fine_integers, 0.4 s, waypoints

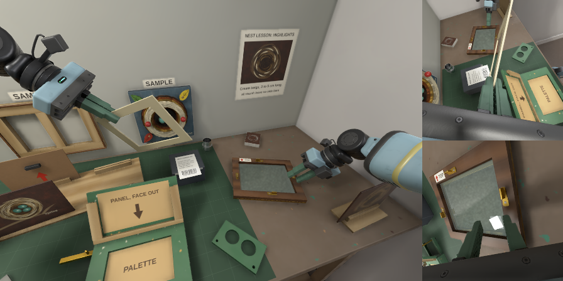R 662 -189 55, 7 54 -84, 12 -84 -53, 35. L 485 309 335, 25 -70 -67, -95 -6 -30, 2. Base. Camera 184 18 522, 79 17 -59, 21 -98 0
66220,-18948,5494,-25638,-1306,-1413,3485,48465,30940,33521,17760,-19009,10690,171,0,0,0

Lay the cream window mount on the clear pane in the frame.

64818,-17504,13443,-24771,-3617,-3088,3485,48424,30937,33488,17728,-19009,10683,12,-6,-14,-1
